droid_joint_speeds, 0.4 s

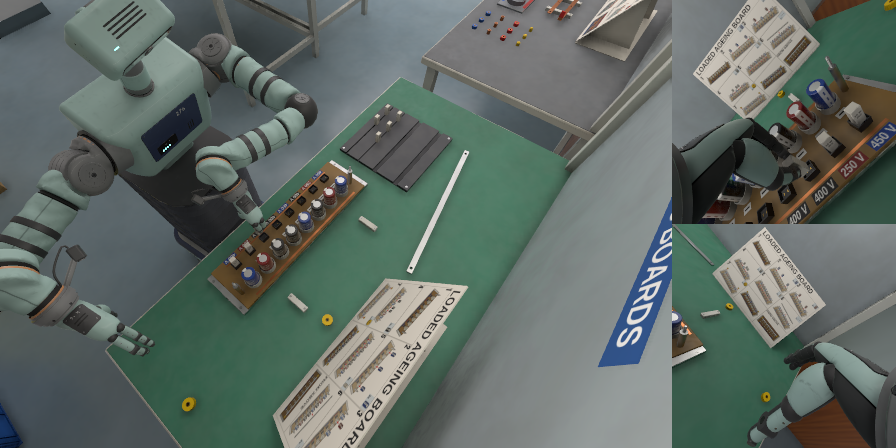R joints 36 86 20 109 119 -115 64, 501 -422 230, 0 0 -100, 100 0 0, 81, tips 13 -10 103, 18 89 104, 3 90 105. L joints 98 22 -65 106 91 -126 134, 486 -90 81, 0 0 -100, -99 12 0, 2, tips 13 -28 104, 14 -47 105, 5 -38 53. Torso joints 121. Base. Camera 892 -281 832, -28 37 -89, 84 55 -3

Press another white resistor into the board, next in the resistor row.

[0.00, 0.00, 0.00, 0.00, 0.00, 0.00, 0.00, 0.00, 0.000, 0.000, 0.000, 0.000, 0.000, 0.000, 0.000, 0.000, 0.000, 0.00, 0.01, 0.01, 0.00, 0.00, 0.01, -0.01, 1.00, 0.000, 0.000, 0.000, 0.000, 0.000, 0.000, 0.000, 0.000, 0.000, 0.000, 0.000, 0.000, 0.000]
